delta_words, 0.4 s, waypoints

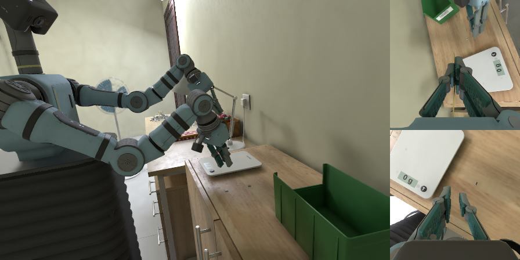R 67 300 688, 28 91 32, 67 6 -74, 16. L 69 156 828, 46 76 -46, -84 54 6, 0. Camera 1195, -3 26 96, 99 11 0

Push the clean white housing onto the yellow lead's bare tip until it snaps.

R left 14 down 29 near 28 tipnear 8 cw 21 tipleft 10 L right 0 close 1
